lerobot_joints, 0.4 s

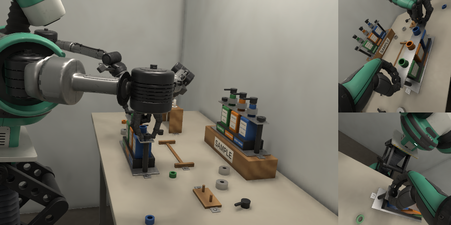R joints 97 45 -92 97 124 -98 -105, 400 -144 935, 0 -1 -100, -93 36 -1, 22, tips 15 27 124, 24 64 125, 6 65 124, -10 40 61, -20 39 55. L joints 110 63 -106 121 88 -47 7, 460 125 936, 0 1 -100, -62 78 1, 21, tips 16 -30 124, 23 -65 125, 6 -67 125, -10 -40 64, -21 -39 57. Torso joints 230. Base. Camera -45 -1045 1293, 48 83 -27, 87 -49 6
{"right_j1.pos": 97.4, "right_j2.pos": 44.9, "right_j3.pos": -91.6, "right_j4.pos": 97.1, "right_j5.pos": 124.4, "right_j6.pos": -98.5, "right_j7.pos": -104.5, "right_grip.pos": 23, "right_thumb_x.pos": 15.3, "right_thumb_y.pos": 27.0, "right_thumb_z.pos": 124.2, "right_index_x.pos": 23.7, "right_index_y.pos": 63.7, "right_index_z.pos": 124.9, "right_middle_x.pos": 6.1, "right_middle_y.pos": 65.2, "right_middle_z.pos": 124.5, "right_ring_x.pos": -9.6, "right_ring_y.pos": 39.8, "right_ring_z.pos": 61.2, "right_little_x.pos": -20.5, "right_little_y.pos": 39.1, "right_little_z.pos": 55.0, "left_j1.pos": 110.2, "left_j2.pos": 63.5, "left_j3.pos": -105.8, "left_j4.pos": 121.1, "left_j5.pos": 87.6, "left_j6.pos": -46.9, "left_j7.pos": 7.0, "left_grip.pos": 22, "left_thumb_x.pos": 16.3, "left_thumb_y.pos": -29.6, "left_thumb_z.pos": 124.0, "left_index_x.pos": 23.4, "left_index_y.pos": -65.1, "left_index_z.pos": 125.3, "left_middle_x.pos": 6.2, "left_middle_y.pos": -66.7, "left_middle_z.pos": 124.9, "left_ring_x.pos": -9.9, "left_ring_y.pos": -39.8, "left_ring_z.pos": 63.5, "left_little_x.pos": -21.1, "left_little_y.pos": -38.8, "left_little_z.pos": 57.3, "t1.pos": 229.8, "forward.pos": 0.0, "left.pos": 0.0, "turn_left.pos": 0.0}

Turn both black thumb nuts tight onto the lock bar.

{"right_j1.pos": 95.3, "right_j2.pos": 58.7, "right_j3.pos": -89.2, "right_j4.pos": 108.1, "right_j5.pos": 122.9, "right_j6.pos": -77.3, "right_j7.pos": -74.0, "right_grip.pos": 7, "right_thumb_x.pos": 16.3, "right_thumb_y.pos": 37.0, "right_thumb_z.pos": 122.2, "right_index_x.pos": 22.7, "right_index_y.pos": 59.8, "right_index_z.pos": 123.9, "right_middle_x.pos": 6.0, "right_middle_y.pos": 60.5, "right_middle_z.pos": 123.8, "right_ring_x.pos": -9.5, "right_ring_y.pos": 39.8, "right_ring_z.pos": 58.2, "right_little_x.pos": -20.9, "right_little_y.pos": 40.2, "right_little_z.pos": 51.9, "left_j1.pos": 101.3, "left_j2.pos": 55.3, "left_j3.pos": -96.3, "left_j4.pos": 102.5, "left_j5.pos": 120.5, "left_j6.pos": -63.3, "left_j7.pos": -56.1, "left_grip.pos": 7, "left_thumb_x.pos": 16.3, "left_thumb_y.pos": -42.6, "left_thumb_z.pos": 120.0, "left_index_x.pos": 23.3, "left_index_y.pos": -59.9, "left_index_z.pos": 123.5, "left_middle_x.pos": 6.2, "left_middle_y.pos": -58.7, "left_middle_z.pos": 121.9, "left_ring_x.pos": -9.8, "left_ring_y.pos": -39.7, "left_ring_z.pos": 59.1, "left_little_x.pos": -20.1, "left_little_y.pos": -39.8, "left_little_z.pos": 54.3, "t1.pos": 229.8, "forward.pos": 0.0, "left.pos": 0.0, "turn_left.pos": 0.0}
